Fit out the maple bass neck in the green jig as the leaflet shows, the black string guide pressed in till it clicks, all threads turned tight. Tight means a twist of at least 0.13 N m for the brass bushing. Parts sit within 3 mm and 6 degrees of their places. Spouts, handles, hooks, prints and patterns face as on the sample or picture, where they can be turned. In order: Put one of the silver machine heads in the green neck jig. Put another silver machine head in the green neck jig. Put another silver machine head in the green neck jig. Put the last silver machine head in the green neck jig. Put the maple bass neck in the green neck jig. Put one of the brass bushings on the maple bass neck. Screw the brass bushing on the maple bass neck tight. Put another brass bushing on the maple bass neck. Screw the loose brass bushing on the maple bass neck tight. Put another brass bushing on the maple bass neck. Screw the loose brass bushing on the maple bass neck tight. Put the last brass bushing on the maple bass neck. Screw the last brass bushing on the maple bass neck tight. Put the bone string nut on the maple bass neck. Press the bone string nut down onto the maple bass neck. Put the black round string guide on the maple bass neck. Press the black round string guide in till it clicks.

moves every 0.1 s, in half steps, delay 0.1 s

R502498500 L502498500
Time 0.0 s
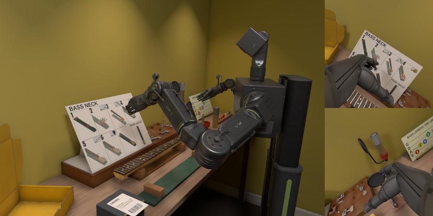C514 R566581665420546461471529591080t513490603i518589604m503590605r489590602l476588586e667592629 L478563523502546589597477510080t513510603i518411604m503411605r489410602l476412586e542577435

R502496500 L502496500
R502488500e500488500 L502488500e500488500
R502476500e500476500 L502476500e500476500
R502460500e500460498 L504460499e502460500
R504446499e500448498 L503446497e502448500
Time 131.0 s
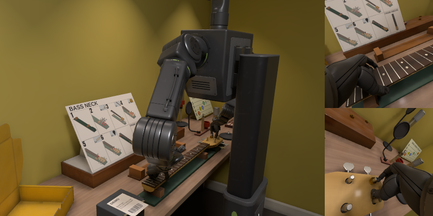C514 R580629613500600500466500594013t513521604i512557606m505536562r492534556l482533550e617517602 L503630487524590537584500446034t512492605i513429606m505462553r492464547l482465543e499554394

R481498507i500501499
R483500490i500502500
R480500487
R479500489
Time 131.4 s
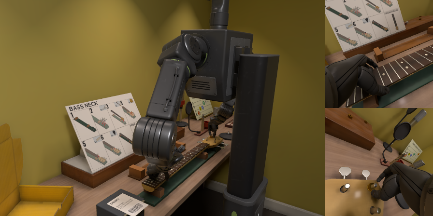C514 R578629615500600500466500594014t511520604i513557605m505536562r492534556l482533550e616517603 L503630487524590537584500446034t512492605i513429606m505462553r492464547l482465543e499554394

R476498496
R476498504t504502500
R485498489t505504500
R500500461t503505500
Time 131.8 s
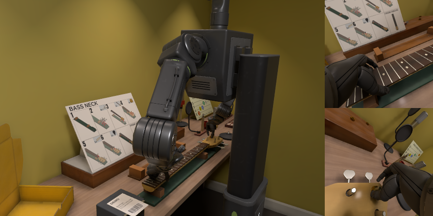C514 R575629614500600500466500594017t512517605i513558605m505536562r492534556l482533550e615519603 L503630487524590537584500446034t513492605i513429606m505462553r492464547l482465543e499554394

R512500451t502506500
R518500464t500502500
R518498491t499500500
R518498506t498499500
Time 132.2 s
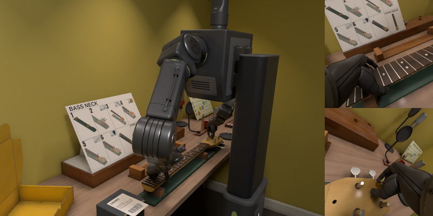C514 R576629609500600501466499594012t514522605i513558606m505536562r492534556l482533550e615519603 L502630487524590537584500446034t513492605i513429606m505462553r492464547l482465543e499554394

R521500509t499499500
R524500506t499499500i500498500
R527500501
R527500493i500496499
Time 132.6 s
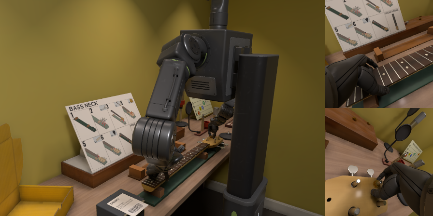C514 R578629610500600501466499594015t513521605i513561606m505536562r492534556l482533550e616518603 L502630488524590537584500446034t513492605i513429606m505462553r492464547l482465543e499554394

R515500509i500495499
R500500539i500494499
R488498549i500493499
R481498532i500497499
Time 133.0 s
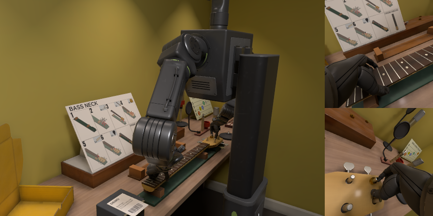C514 R580629613500600500466500594013t513521605i513557605m505536562r492534556l482533550e617518602 L503630487524590537584500446034t512492605i513429606m505462553r492464547l482465543e499554394

R481498507i500501500
R483498490
R480498487
R479498489
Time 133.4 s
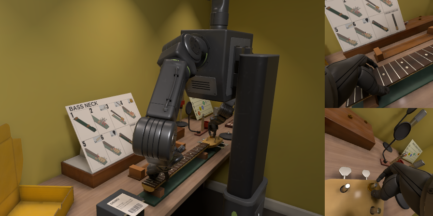C514 R578629615500600500466500594014t511520605i513557605m505536562r492534556l482533550e616518603 L503630487524590537584500446034t512492605i513429606m505462553r492464547l482465543e499554394

R477500498t503502499
R476500504i500501500
R490498501t505503499i500502500
R512498489
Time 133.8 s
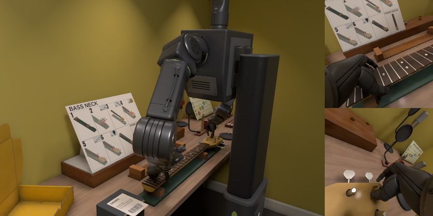C514 R575629614500600500466500594017t513517605i513557605m505536562r492534556l482533550e615519603 L503630487524590537584500446034t513492605i513429606m505462553r492464547l482465543e499554394

R523496484
R521498484t501504500
Rt499501500
Rt499499500
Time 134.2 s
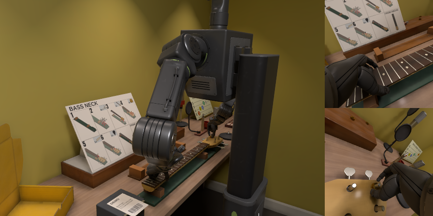C514 R577629612500600501466499594014t514521604i513559605m505536562r492534556l482533550e616518603 L503630487524590537584500446034t513492605i513429606m505462553r492464547l482465543e499554394

Rt498498500
hold
hold
R501500498500484500500
R500500498500460500500
